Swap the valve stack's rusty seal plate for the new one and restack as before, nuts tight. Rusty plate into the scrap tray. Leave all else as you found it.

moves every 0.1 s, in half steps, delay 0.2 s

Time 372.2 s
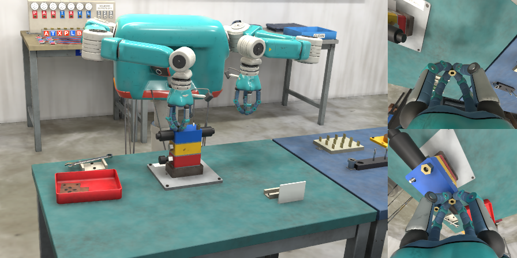C520 R496634620500600500408500462009t500489623i510500622m500512623r489500623e427578645 L550627647500600500496500600008t500511622i511500623m500490623r489500623e605582692

R501496503500622500500t500512494i483500490m499483490r520500488 Li482504489m499516491r518504489
R501496503500622500500t500512493i482500489m499482489r520500488 Li482504489m499516491r518504489
R501496503499622502500m499482489 Li482504489m499517490r518504489
R501496503497622501500t500512493m499482489 Li482504489m499517490r518504489
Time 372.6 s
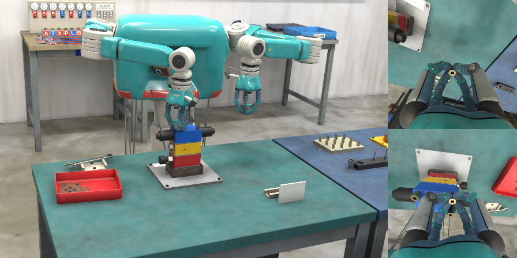C520 R496634620500600500412500548009t500489623i510500622m500511622r489500623e427578645 L550627647500600500496500600008t500511622i511500623m500489623r489500623e605582692

R501496503498622499500 Li482504489m499517490r518504489
R501496503498622499500t500511494i483500490m499484491r518500489 Li482504489m499516490r518504489
R501496503500622500500t500512493i482500489m499482489r520500488 Li482504489m499516490r518504489
R501496503500624500500m499482489 Li482504489m499517490r518504489
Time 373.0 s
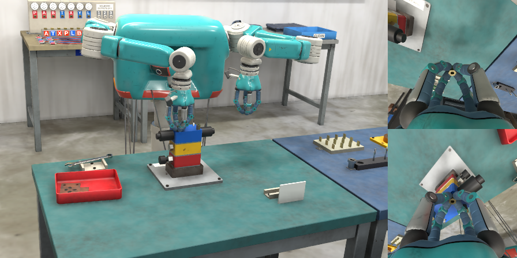C520 R496635620500600500483500599008t500489623i510500622m500511622r489500623e428576645 L550627647500600500496500600008t500511622i511500623m500490623r489500623e605582692

R501496503498624499500 Li482504489m499516491r518504489
R501496503498622499500m499483490 Li482504489m499516491r518504489
R501496503500622500500 Li482504489m499516491r518504489
R501496503500622500500 Li482504489m499516491r518504489
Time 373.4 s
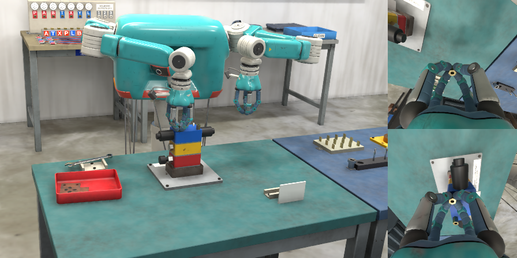C520 R496635620500600500567500574008t500489623i511500623m500511622r489500623e427575645 L550627647500600500496500600008t500511622i511500623m500490623r489500623e605582692

R501496503499614502500t500509495i486500492m499487493r515500491 Li482504489m499517490r518504489
R501494503500572500500t500503499i495500498m500495498r505500498 Li482504489m499517490r518504489
R502494501500520500500t500499500i501500500m500501500r499500500 Li482504489m499517490r518504489
R500494500500454500500t500498500i502500500m500502500r498500500 Li482504489m499516490r518504489
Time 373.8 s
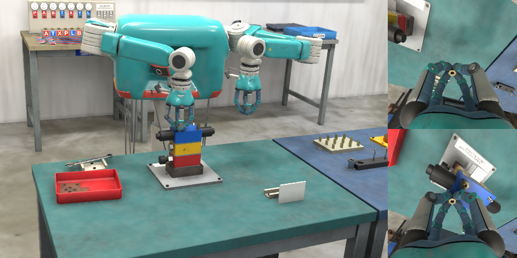C520 R496635620499600500600501501009t500489623i510500623m500511622r489500623e428574646 L550627647500600500496500600008t500511622i511500623m500489623r489500623e605582692

R499496502500404500500t500497499i503500499m500503499r497500499 Li482504489m499516490r518504489
R499498502500384500500t500497499i504500499m500504499r496500499 Li482504489m499517491r518504489
R499498502500380500500m500504500 Li482504489m499516491r518504489
R499498502502378501500m500502500 Li482504489m499516491r518504489
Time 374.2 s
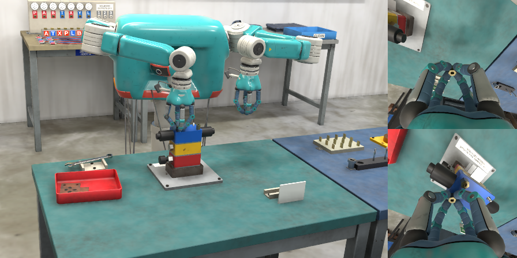C520 R496634620500600500591500541014t500486623i513500623m500513622r487500623e428575646 L550627647500600500496500600008t500511622i511500623m500490623r489500623e605582692

R499498502502378501500m500501501r498500501 Li482504489m499517490r518504489
R501498503500378500500i501500501m500501501 Li482504489m499517490r518504489
R499498502500378500500t500499501i501500501 Li482504489m499517490r518504489
R498498504500378500500i501500501r499500500 Li482504489m499517490r518504489
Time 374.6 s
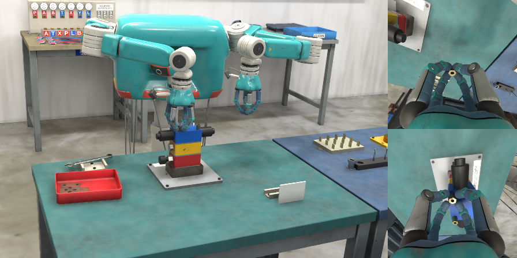C520 R496634620500600500525500597019t500483623i516500622m500516622r483500623e428576646 L550627647500600500496500600008t500511622i511500623m500489623r489500623e605582692

R499498502502378501500t500499500m500501500 Li482504489m499517490r518504489
R499498502502378501500 Li482504489m499517490r518504489
R499498502501378498500 Li482504489m499517490r518504489
R499498502501378498500 Li482504489m499517490r518504489
